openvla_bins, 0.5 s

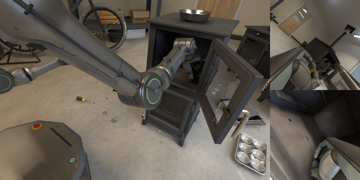R 317 -72 810, 37 81 46, 39 -59 71, 1, tips 20 41 128, 24 68 130, 7 53 90, -11 48 81, -25 48 72. L -159 -193 799, 81 37 -46, -58 60 -55, 4, tips 20 -39 129, 22 -68 130, 8 -53 74, -12 -52 66, -26 -50 60. Camera 921, 3 -81 -59

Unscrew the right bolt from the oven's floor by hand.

128 128 128 128 128 128 0 123 127 129 131 129 129 128 128 128 128 128 128 128 128 128 128 128 128 128 128 128 0 128 128 128 128 128 128 128 128 128 128 128 128 128 128 128
